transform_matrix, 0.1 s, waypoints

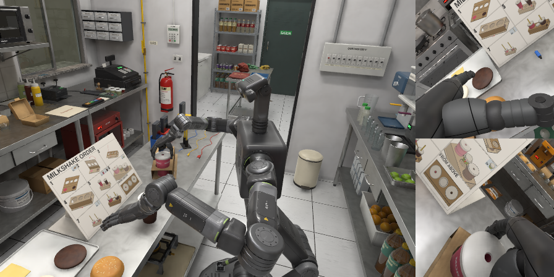R 448 -238 988, 0 0 -100, 100 8 0, 73, tips 15 5 124, 24 93 125, 6 92 125, -11 43 56, -22 42 51. L 437 377 1051, 0 0 -100, -97 26 0, 96, tips 115 7 57, 26 -141 100, 5 -153 102, -17 -145 98, -38 -123 84. Base. Camera 221 1055 1709, 0 -91 -42, -100 -1 4
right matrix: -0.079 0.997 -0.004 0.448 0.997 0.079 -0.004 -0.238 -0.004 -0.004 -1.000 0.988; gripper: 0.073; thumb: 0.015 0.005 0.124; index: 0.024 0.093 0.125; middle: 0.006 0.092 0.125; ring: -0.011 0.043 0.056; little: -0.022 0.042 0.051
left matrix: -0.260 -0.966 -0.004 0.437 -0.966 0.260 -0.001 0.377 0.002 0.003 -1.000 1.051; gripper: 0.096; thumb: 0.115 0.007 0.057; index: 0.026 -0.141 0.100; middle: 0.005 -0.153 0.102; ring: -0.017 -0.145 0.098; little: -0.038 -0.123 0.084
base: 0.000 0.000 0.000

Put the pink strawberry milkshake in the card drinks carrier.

right matrix: -0.077 0.997 -0.003 0.448 0.997 0.077 -0.003 -0.238 -0.003 -0.003 -1.000 0.988; gripper: 0.059; thumb: 0.015 0.004 0.124; index: 0.024 0.092 0.125; middle: 0.006 0.091 0.125; ring: -0.010 0.042 0.056; little: -0.021 0.042 0.051
left matrix: -0.260 -0.965 0.000 0.437 -0.965 0.260 -0.002 0.377 0.002 -0.001 -1.000 1.051; thumb: 0.115 0.008 0.057; middle: 0.004 -0.154 0.101; ring: -0.017 -0.145 0.097; little: -0.038 -0.123 0.085
